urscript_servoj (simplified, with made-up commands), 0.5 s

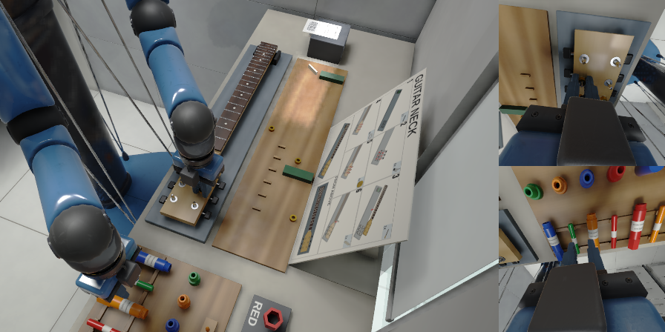R joints 35 2 109 0 -111 -35, 373 -425 83, 0 0 -100, -1 -100 0, 23. L joints -49 26 71 0 -97 -46, 413 -173 56, 0 0 -100, -99 10 0, 14. Torso joints 725. Base. Camera 631 -536 742, -16 55 -82, 94 33 3
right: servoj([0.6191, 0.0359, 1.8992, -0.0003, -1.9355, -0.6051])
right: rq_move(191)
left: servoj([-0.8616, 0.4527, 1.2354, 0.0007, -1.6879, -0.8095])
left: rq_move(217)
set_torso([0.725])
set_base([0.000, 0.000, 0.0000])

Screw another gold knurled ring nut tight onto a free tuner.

left: servoj([-0.8616, 0.4549, 1.2308, 0.0009, -1.6878, -1.6503])
left: rq_move(255)
set_base([0.000, 0.000, -0.0002])
